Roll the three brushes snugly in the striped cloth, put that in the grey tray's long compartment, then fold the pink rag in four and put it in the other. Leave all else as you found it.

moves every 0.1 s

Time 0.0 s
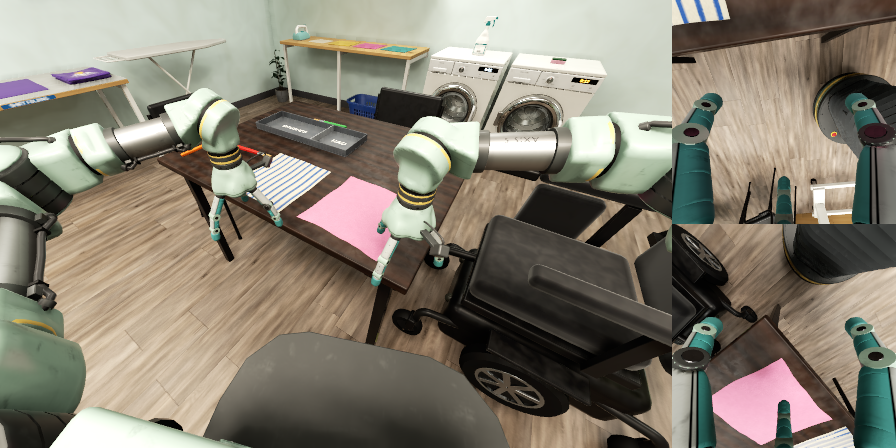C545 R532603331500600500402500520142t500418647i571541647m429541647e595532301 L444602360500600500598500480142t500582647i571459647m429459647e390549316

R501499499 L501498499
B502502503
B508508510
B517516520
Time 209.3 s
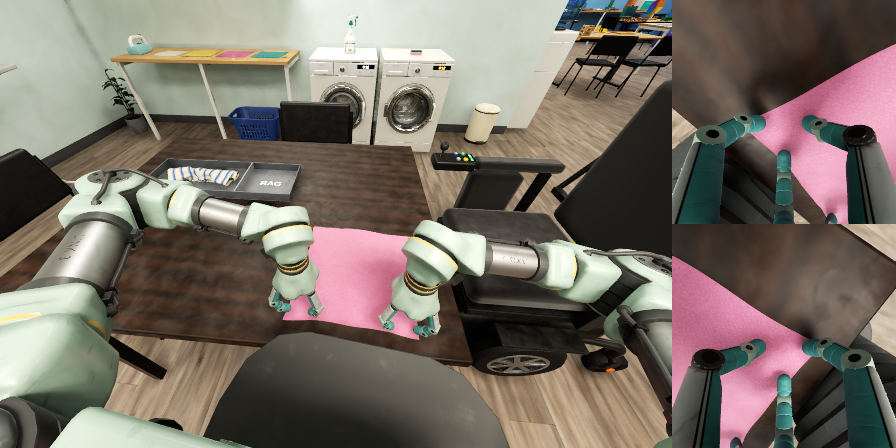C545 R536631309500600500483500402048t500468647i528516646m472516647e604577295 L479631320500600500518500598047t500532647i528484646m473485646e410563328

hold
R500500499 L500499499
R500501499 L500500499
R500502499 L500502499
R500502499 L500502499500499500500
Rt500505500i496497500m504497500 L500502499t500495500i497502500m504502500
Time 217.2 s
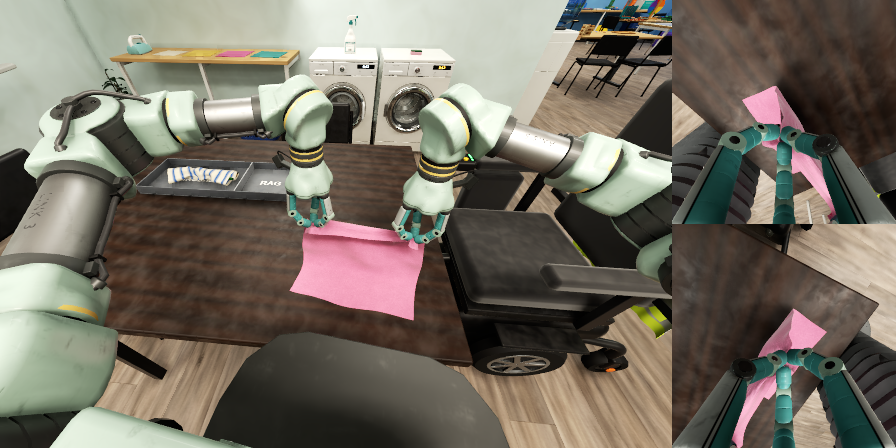C545 R541596340500600500480500402003t500497647i508507647m488507642e599547301 L486596351500600499520501598004t500504646i510492646m488493642e419538330

R506539527 L506539527
R502537509e497530503 L502537509e508518505
R498534490 L498534490e498522502
R495531475 L495531475e490521499
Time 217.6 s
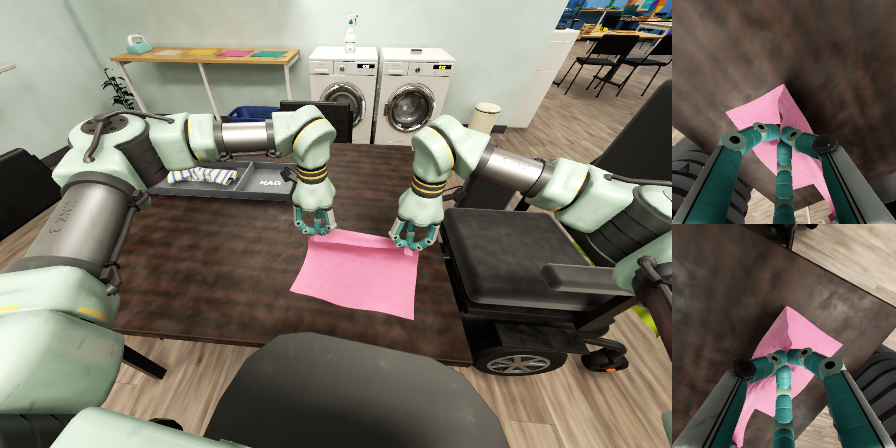C545 R541608343500600500480500402003t500497647i508507647m488507642e598555302 L487608354500600500520500598004t500504646i510492646m488493642e421544331

R494529467 L493529468e487524498
R494528466 L493527467e490523498
R494527468 L494527468
R494526470 L494526470
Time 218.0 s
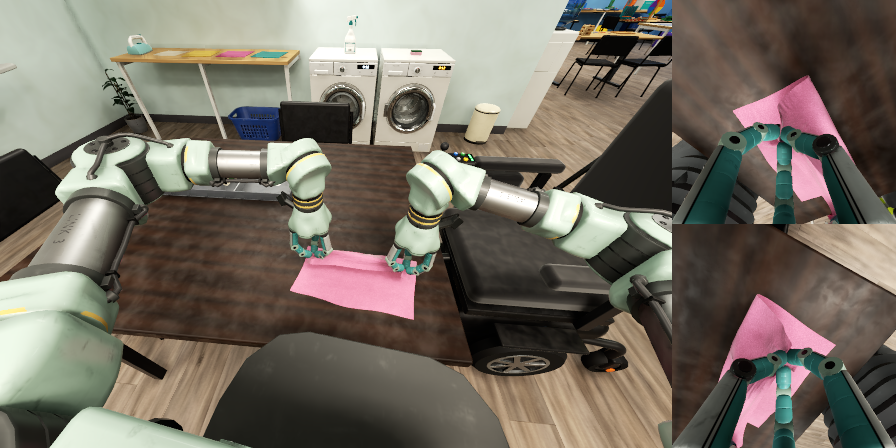C545 R540618333500600500480500402003t500497647i508507647m488507642e601563300 L485618345500600500520500598004t500504646i510492646m488493642e417552331

R494525472 L494525471
R494524472 L494524472
R495523473 L495523473
R496521475 L496521476
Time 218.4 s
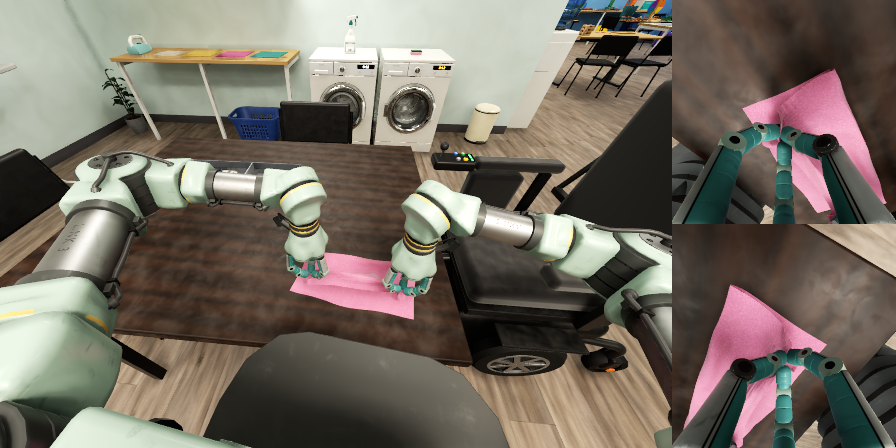C545 R538626325500600500480500402003t500497647i508507647m488507642e602570298 L483626336500600500519500598004t500504646i510492646m488493642e414558330

R496518480i483487489 L496517480
R497511486t500506495i490491492m503499499 L498511486t500494495i489509493m503501499
Rt500492498i502499497m497502502 Lt500509499i501502498m497498502
Rt500482500i511504500m493505504 Lt500518500i509497500m493495504
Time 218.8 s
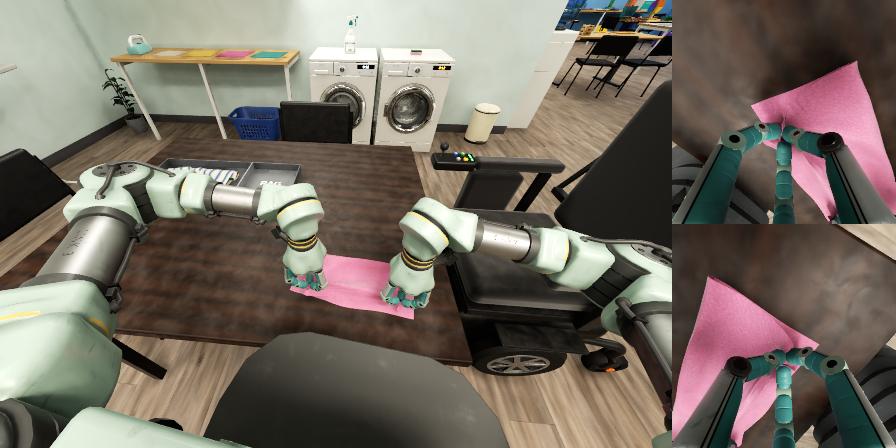C545 R537630321500600500480500402007t500492645i509506645m487507643e603574297 L482630332500600500519500598008t500509645i510494645m487493643e413561329

Rt500482501i512506501m492505504 Lt500518501i510494501m492495504
Rt500488501
Rt500496500i505502500 Lt500504501i504498501
Ri501500500
Lt500499500
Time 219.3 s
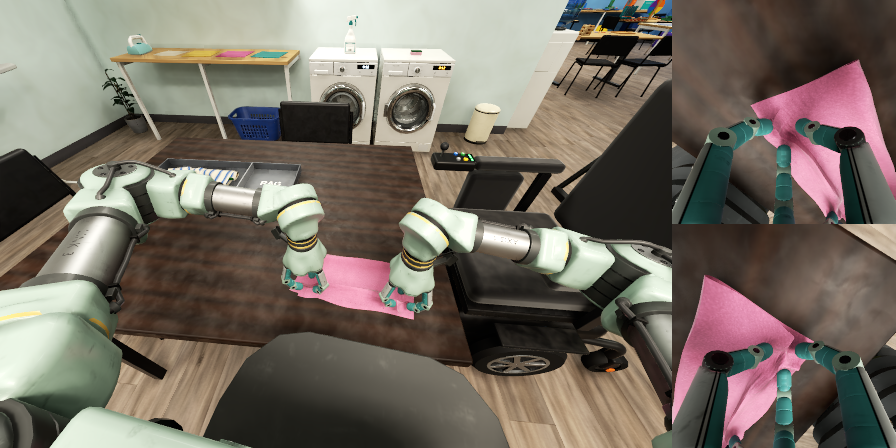C545 R537630321500600500480500402030t500477646i520511647m480512647e603574297 L482630332500600500519500598030t500523647i520489647m480488647e413561329

hold
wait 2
R500489500 L500490499
R500478501500498500500t500496500i504502500m496502500 L500480499t500504500i503498500m497498500
R499470507500492500500t500487500i511507500m489506500 L504472496500496501500t500512500i510494500m490494500
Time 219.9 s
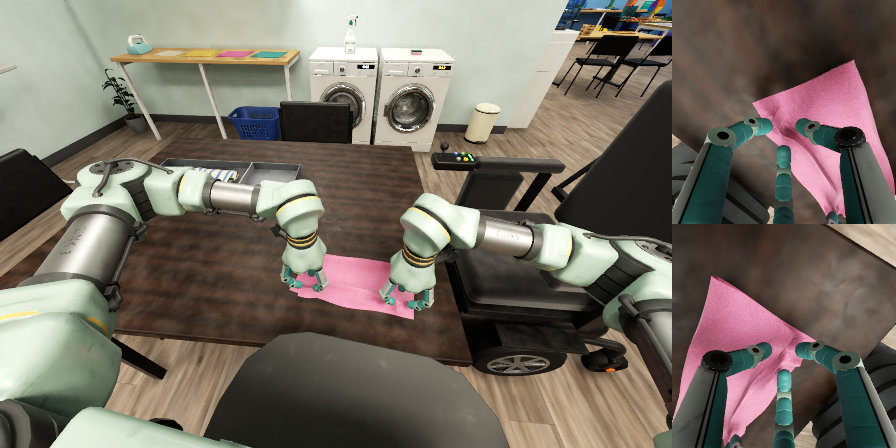C545 R537626321500600500481500402035t500474647i522512647m478513647e603572297 L482627332500600500519500598034t500525647i522488647m478487647e413560329

R497470515500484500500t500486500i512507500m488507500 L508470493500490501500t500514500i512493500m488493500
R495478526500472500500i509505500 L516476487500479500500
R493486535500463500500 L521482484500469500500
R491492541500456500500i502501500 L526490481500462500500
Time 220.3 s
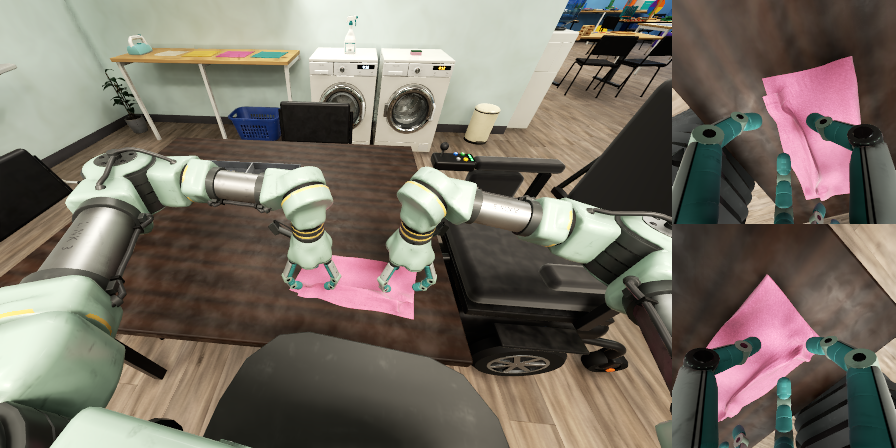C545 R535620330500600500511500401059t500462647i532519647m468519647e600564300 L487619329500600500496500600059t500537647i532481647m468481647e416557331

R491494543500454500500 L529495480500460500500
R491495544500453500500 L532499479500460500500
R490496542501453500500 L534503480500461500500
R489497538501453501500 L535506481500462500500
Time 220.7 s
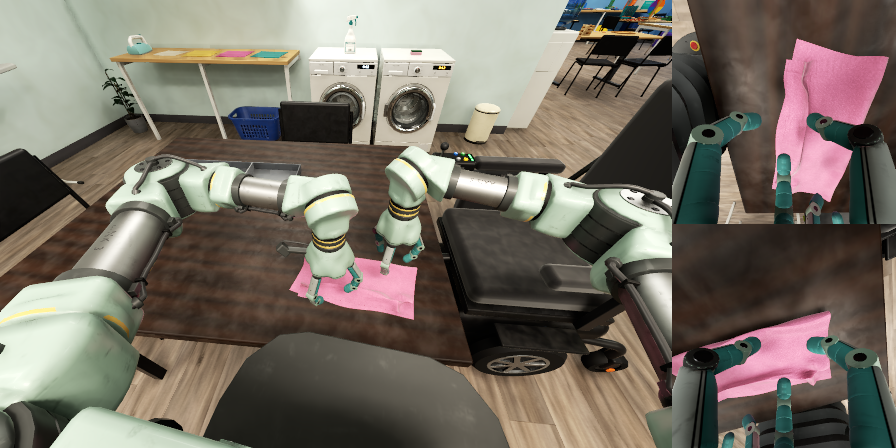C545 R532619343500600499558499419060t500462646i533519647m467519647e592557305 L497620322500600500454500589059t500538647i532481647m467481647e427562334

R486498533501453501500e472492513 L535508482500464500500
R484500526501453500500 L531507485500470500500
R480502518501452500500 L524506488500476500500
R478504510501452500500 L515503493500485500500
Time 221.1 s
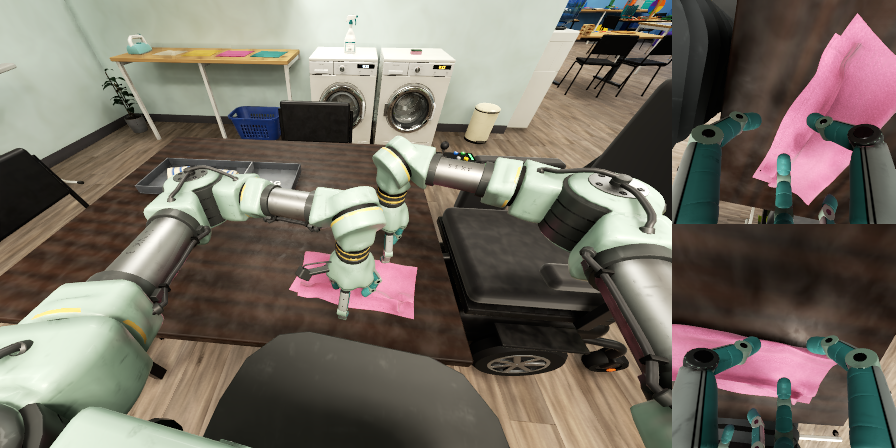C545 R527619352500600499591500458060t500462646i533519647m467519647e583554309 L506622318499600500428500570059t500538647i532481647m467481647e438567335

R475505505501452500500
R474505501500453500500
R474506499500454500500
R478505499500460500500 L500499499
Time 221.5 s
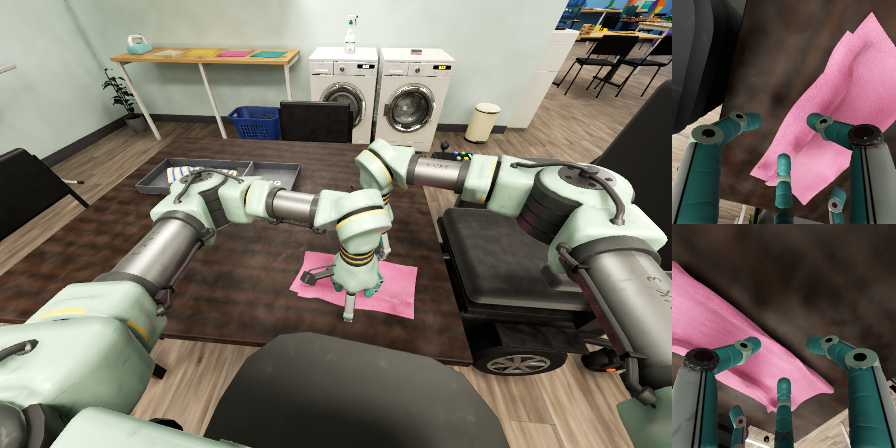C545 R519621353500600500600500509060t500462646i533519647m467519647e575552311 L508622318499600500425500566059t500538647i532481647m467481647e441569335

R482504499500468501500
R489502499500480501500
hold
R498499498501496500500
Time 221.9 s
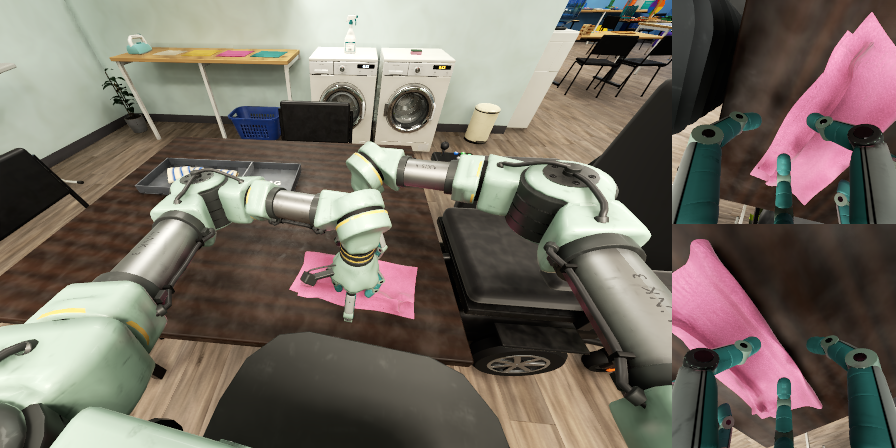C545 R515622353500600499595501531060t500462646i533519647m467519647e572552312 L508622317499600500425500567059t500538647i532481647m467481647e441569335

R500499498
hold
R501499499500500500500
hold
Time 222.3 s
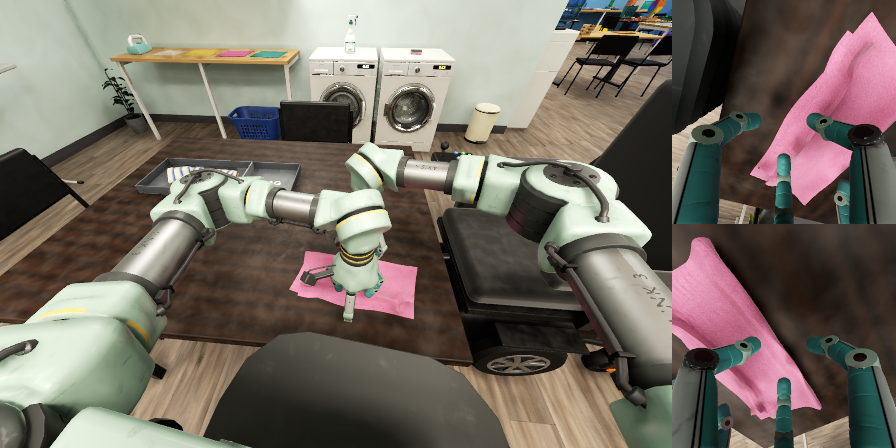C545 R515622353500600500595500532060t500462646i533519647m467519647e572552312 L508622318499600500425500567059t500538647i532481647m467481647e441569335

hold
hold
R500505499 L501505502
R500512499 L501512505
R500517499 L502517507
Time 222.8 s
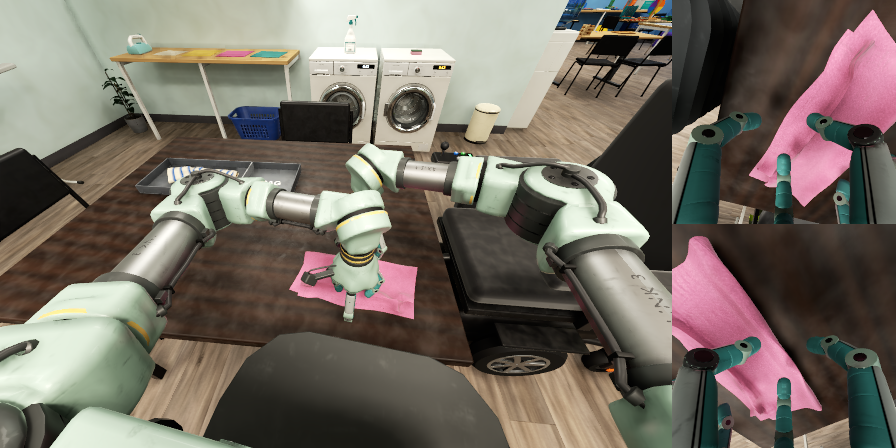C545 R515624353500600500595500532060t500462646i533519647m467519647e571553312 L508623318499600500425500567059t500538647i532481647m467481647e441569335

R500517499 L502517506
R500515499 L501516504
R500512498 L500513502
R500508498 L500509500
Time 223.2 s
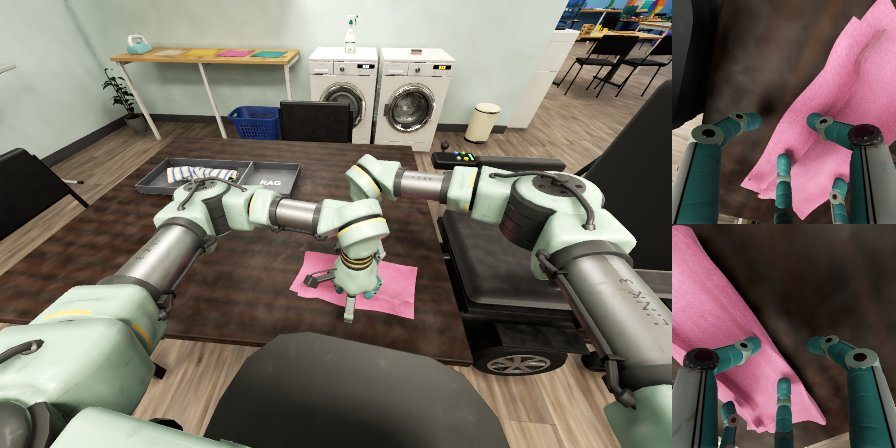C545 R515629353500600500595500532060t500462646i533519647m467519647e571556312 L508629320499600500425500567059t500538647i532481647m467481647e440573334

hold
hold
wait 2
R501500499 L501499499
R501501499 L501500499501500499500
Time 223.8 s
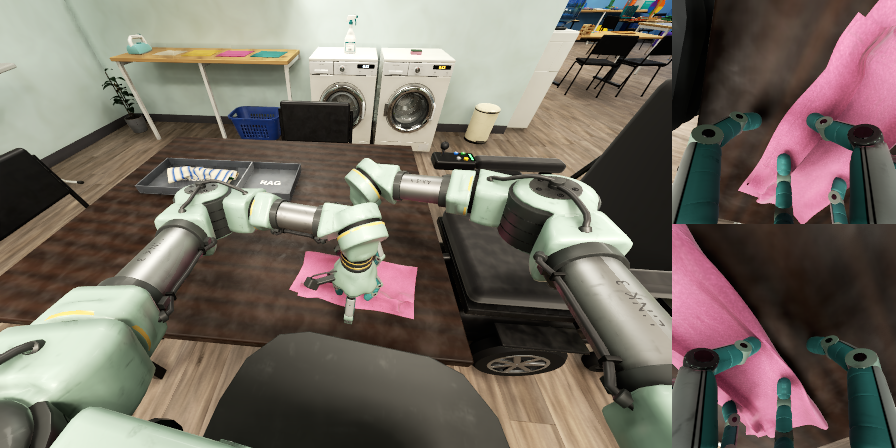C545 R515630353500600500595500532060t500462646i533519647m467519647e571557312 L508630320499600500425500567059t500538647i532481647m467481647e440574334

R501502499 L501501499
R501502499 L500501499
R500503499t500505500i495497500m504497500 L500501500t500494500i495503500m504503500
R500503498 L500501500
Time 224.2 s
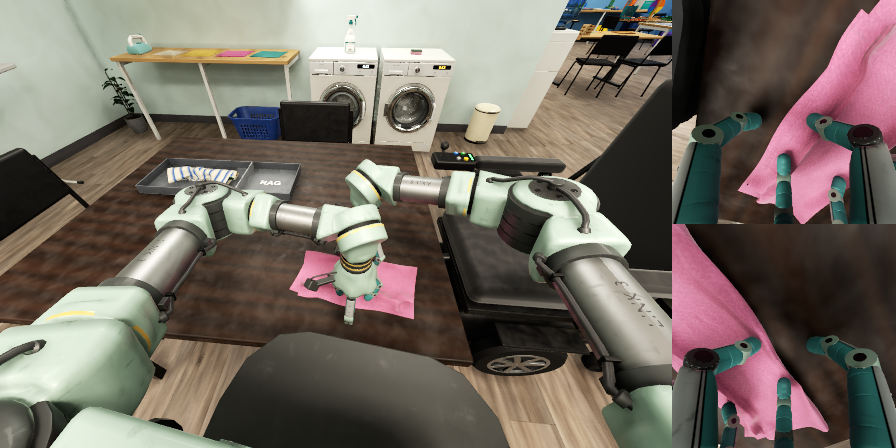C545 R515631353500600500595500532058t500463646i532518647m468518647e571558312 L508631320500600500425500567057t500536647i532482647m468482647e440574334

R500504497t500505500m504497500 L500501501t500494500i495503500m504503500
R500503497499500500500t500505500i495497500m504498500 L500502501501500500500t500494500i495503500m505502500
R500502497t500505500m504498500 L500503501t500494500i495503500m505502500
R499502497t500505500i495497500m504498500 L501502501501500500500t500494500i495503500m504503500
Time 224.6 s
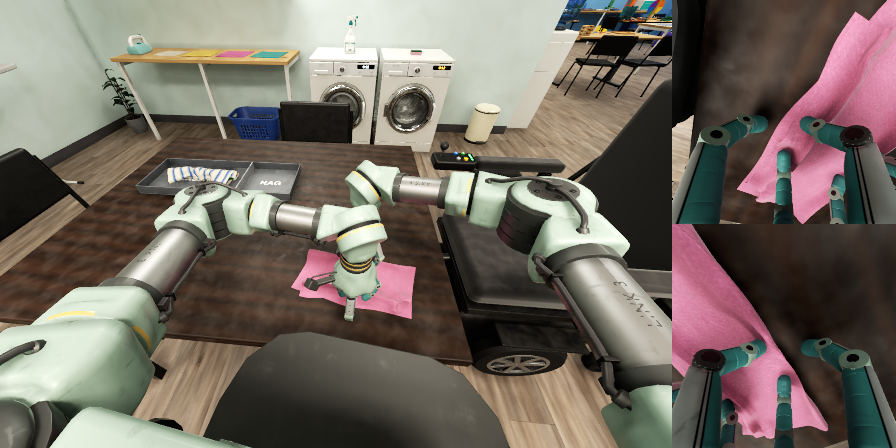C545 R515631353500600499595500532046t500470646i526515647m472516646e571558312 L508631321500600501425499567043t500529647i525485647m473484647e440574334

R499502497499500500500t500505500i495497500m504498500 L501502501501500500500t500494500i495503500m504503500
R500502496t500505500m504498500 L501502501t500494500i495503500m504503500
R500502496498500501500t500505500i496497500m503498500 L501502502501500500500t500494500i495503500m504503500
Rt500505500i496497500m503498500 L500501502501500500500t500494500i495503500m504503500
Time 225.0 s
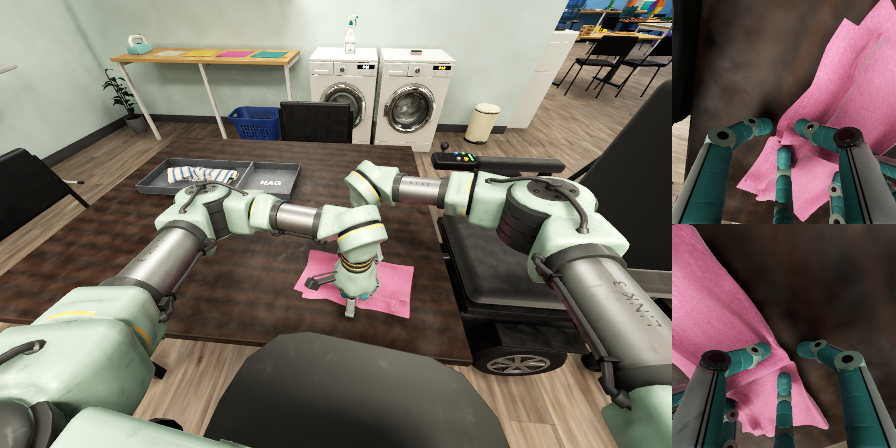C545 R515631352500600498595501532036t500475646i522512647m476514646e571558312 L509631322500600502425499567031t500522647i520489647m478487647e440574334

R500502497t500505500i496498500m503498500 Lt500494500i495503500m504503500
R500502496t500505500i496498500m503498500 L500501501501500500500t500494500i495503500m504502500
R500502495498500500500t500505500i496498500m503498500 L501502501t500494500i495503500m504502500
Rt500505500i496498500m503498500 L501502501501500499500t500494500i495503500m504503500
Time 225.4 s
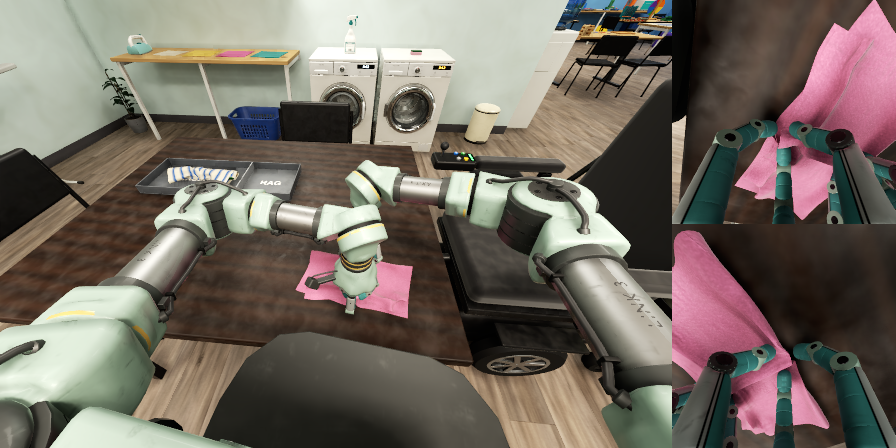C545 R515631352499600497595502532026t500481646i518510646m479512646e571558312 L509631323501600503425498566019t500515647i514492647m482489647e440574334

R500502496t500505500i496498500m503498500 L501501501501500499500t500494500i495503500m504503500
R500502496498500500500t500505500i496498500m503498500 Lt500494500i495503500m504503500
R500502496t500505500i496498500m503498500 L500502501501500500500t500494500i494503500m505503500
R500502496t500505500i496498500m503498500 L501502501t500494499i494503499m505503499
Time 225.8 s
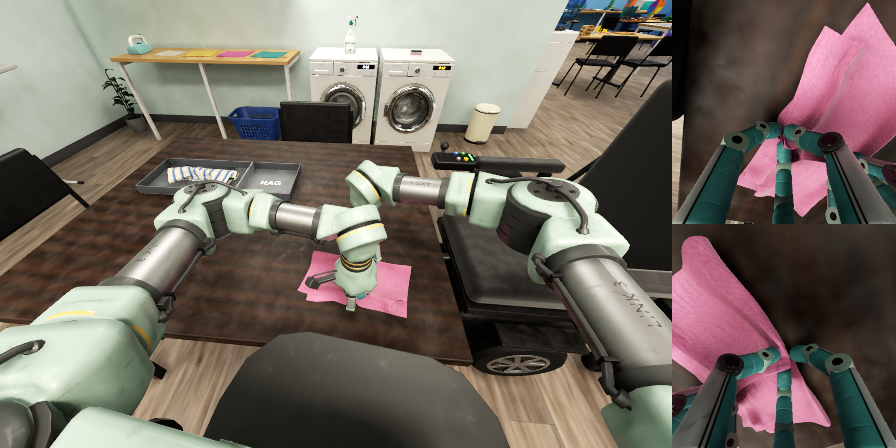C545 R515631351499600496595502532016t500487646i513508646m483510646e571558312 L509631323501600504425498566008t500508647i510494648m486492647e440574334

R500502496t500505500i496498500m503498500 L501502501502500500500t500493499i493504499m505503499
R500502496498500500500t500505500i496497500m503498500 L501502502t500493499i493504499m506504499
Rt500505500i496497500m504497500 Lt500498499i498502498
R500503496t500505500i496497500m504497500 L500502502t500493497i492505496m507504497
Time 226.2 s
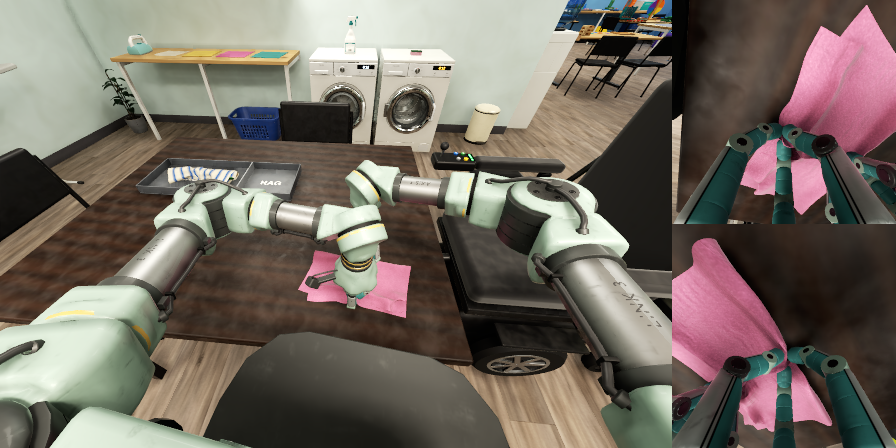C545 R514631350499600495595503532009t500492647i510507647m486509647e571558313 L509631324501600506425497567005t500506649i508494649m488493648e440573334

Rt500500499i495496500m504497500 L500502502501500500500t500487493i485509491m513508492
Rt500500499m505497499 Lt500483491i480513487m518511489
Ri494495499m506496499 Lt500483490i479513486m519511488
Ri498498499
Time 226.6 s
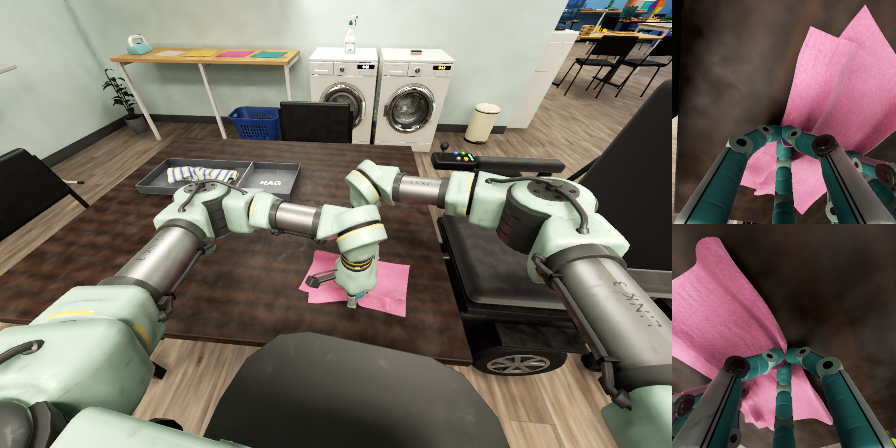C545 R514631350499600495595503532005t500491647i508505648m488507647e571558312 L509631324502600506425497567002t500505648i506494648m488493648e440573334

Rm506497499
Ri497498499m503499499 Lm519511488
R500504497499500500500t500507497i491494495m508495495
Rt500512494i485491491m514492491
Rt500515492i481489487m518490488
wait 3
R500492496498500500500 L500491501501500500500
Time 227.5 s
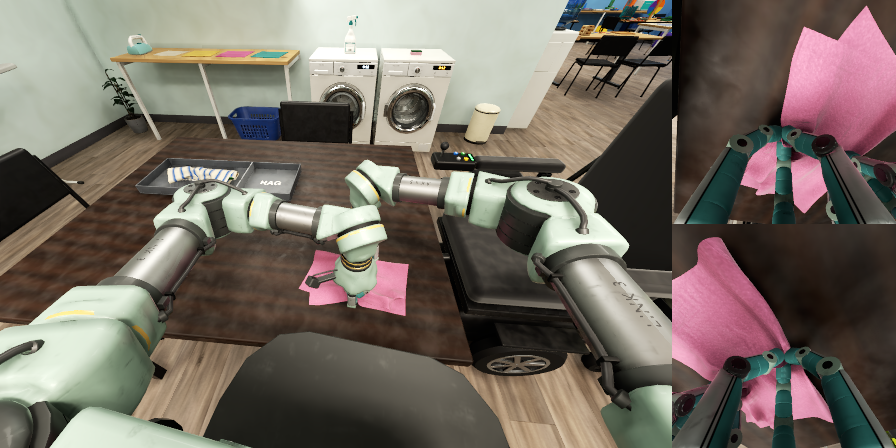C545 R514631350499600494595503532003t500492647i507505647m490505647e571558312 L509631324502600507425497567001t500504647i505494648m488493647e440573334

R500482494496501500500 L500481502502499500500
R500474495 L501474502
R500471496 L501472500
R500472497 L501472499501500500500
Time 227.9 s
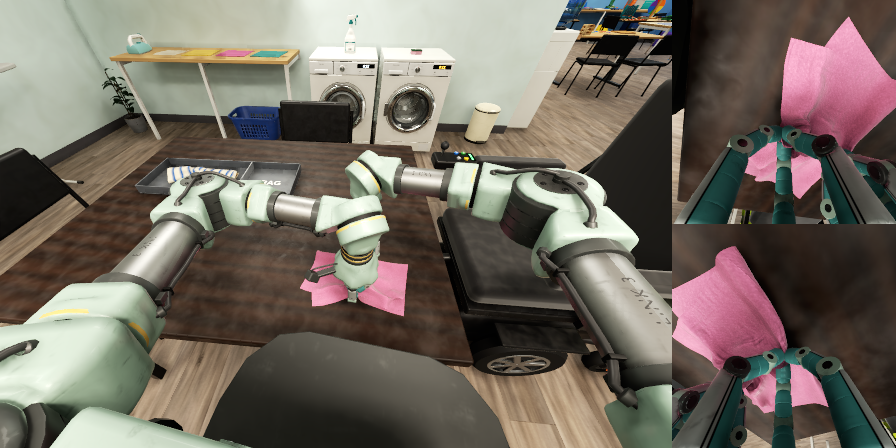C545 R514625348499600491595504531003t500492647i507504647m490505647e571554312 L509625325502600508425496566001t500504647i505495647m488493648e440569334

R500471498 L500472499
R500467499 L500467499
R500461500 L500462499
R500457499 L501457499
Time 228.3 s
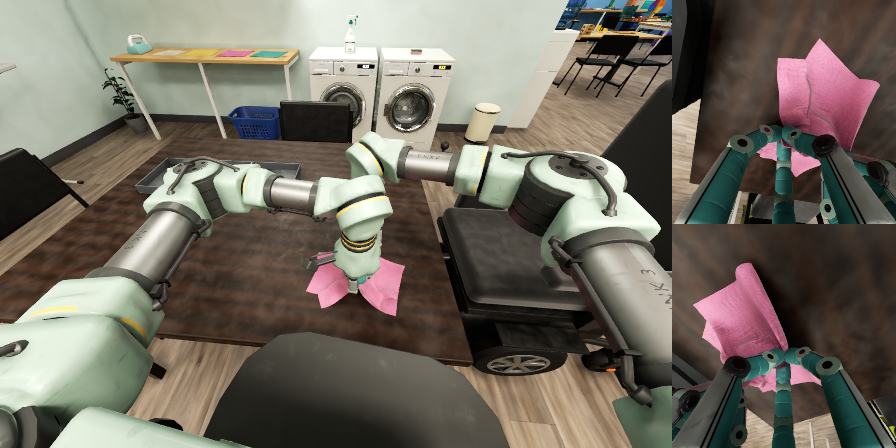C545 R514616348499600491595504531003t500492647i507504647m490505647e571547312 L509615325502600509425496566001t500504647i505495647m488493648e440562335

R500455499 L500455498
R501455501 L501455500
R502457503500501500500 L500457502500502501500
R505464504501509501500 L498465506501510501500
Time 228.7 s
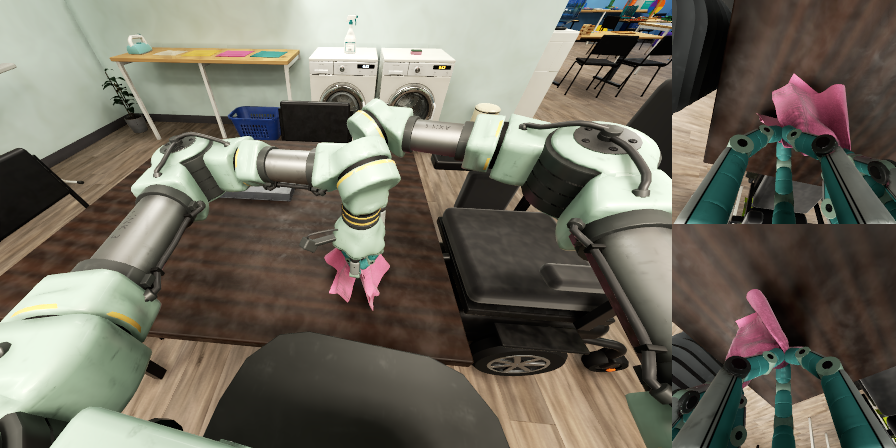C545 R514602349499600491595504530003t500492647i507504647m490505647e570538311 L509602325502600509425496566001t500504647i505495647m488493648e441552336

R509472503502519502500 L494474508502519502500
R513481503503527502500 L491483511503527502500
R515487503503531502500 L490488514503531502500
R515491503503532502500 L490492517503532502500
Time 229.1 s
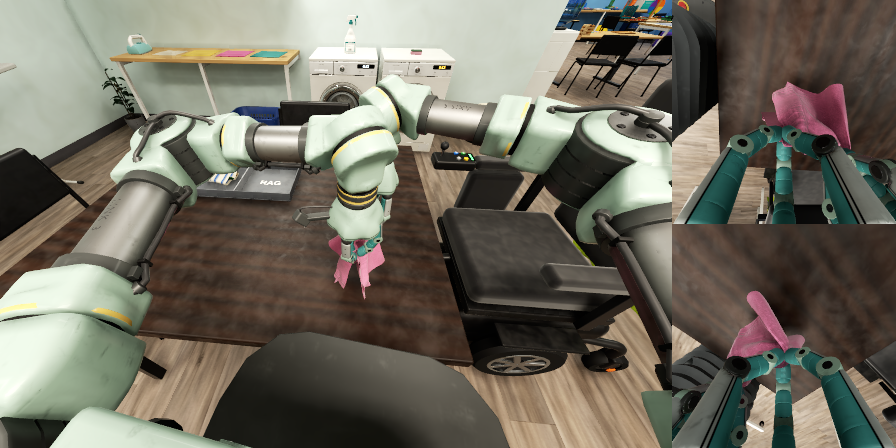C545 R517595350495600494600506507003t500492647i507504647m490505647e575535309 L507595328502599511443493582001t500504647i505494647m488493648e438545335

R515493503503533502500 L491494519504533502500
R514495502503533502500e520508496 L492495520504533503500
R513495501504533502500e518509497 L493496521504533503500
R512495500504533502500 L494495521504533503500
